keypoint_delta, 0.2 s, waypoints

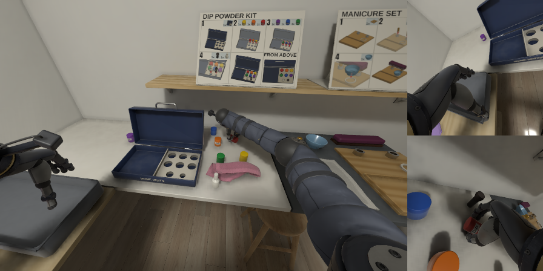R 171 473 683, 8 99 7, 73 -11 68, 44, tips 15 17 125, 24 76 126, 6 76 125, -10 40 66, -21 39 60. L -365 305 233, 0 100 0, 40 0 -91, 96, tips 15 12 123, 21 -106 124, 4 -106 125, -13 -107 122, -28 -104 102. Base. Head -24 34. Camera 499, 0 56 83, 100 0 0

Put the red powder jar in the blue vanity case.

R500500500507498505494500494t500505500i500495500m500495500r500500500l500500500 L500500500 E500500
